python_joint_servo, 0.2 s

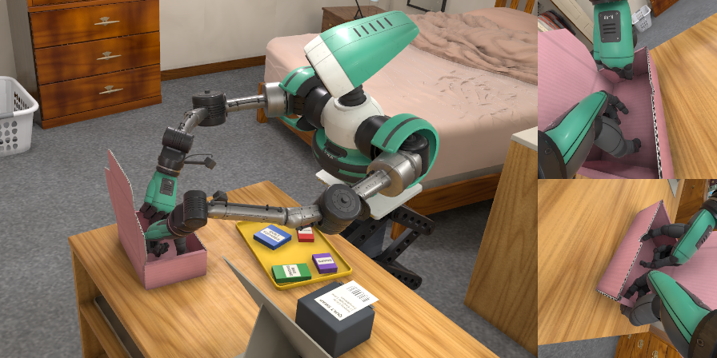R joints 100 24 -76 77 67 -75 -26, 669 -71 852, 27 -44 -85, 38 86 -33, 0, tips 16 41 122, 17 62 123, 6 49 65, -10 43 56, -22 42 51. L joints 93 15 -55 43 88 -78 -52, 696 71 837, -2 -1 -100, -29 96 -1, 35, tips 16 -13 124, 15 -82 125, 6 -43 74, -10 -40 66, -22 -40 59. Torso joints 132. Base. Camera 1216 1120 1717, -53 -69 -49, -82 57 7
right.servo_j([1.738, 0.419, -1.330, 1.341, 1.166, -1.309, -0.454])
right.gripper.move(0.000)
right.move_thumb(0.016, 0.041, 0.122)
right.move_index(0.017, 0.062, 0.123)
right.move_middle(0.006, 0.049, 0.065)
right.move_ring(-0.010, 0.043, 0.056)
right.move_little(-0.022, 0.042, 0.051)
left.servo_j([1.625, 0.256, -0.967, 0.747, 1.538, -1.363, -0.905])
left.gripper.move(0.035)
left.move_thumb(0.016, -0.013, 0.124)
left.move_index(0.015, -0.082, 0.125)
left.move_middle(0.006, -0.043, 0.074)
left.move_ring(-0.010, -0.040, 0.066)
left.move_little(-0.022, -0.040, 0.059)
torso.move(0.132)
base.move(0.000, 0.000, 0.000)

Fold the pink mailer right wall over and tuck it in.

right.servo_j([1.747, 0.412, -1.315, 1.316, 1.184, -1.320, -0.457])
right.move_thumb(0.016, 0.059, 0.114)
right.move_index(0.018, 0.050, 0.119)
right.move_middle(0.006, 0.047, 0.066)
right.move_ring(-0.010, 0.044, 0.056)
right.move_little(-0.021, 0.042, 0.051)
left.servo_j([1.600, 0.253, -0.969, 0.730, 1.538, -1.344, -0.925])
left.gripper.move(0.036)
left.move_thumb(0.018, -0.013, 0.125)
left.move_index(0.015, -0.083, 0.126)
left.move_little(-0.021, -0.040, 0.059)
torso.move(0.131)
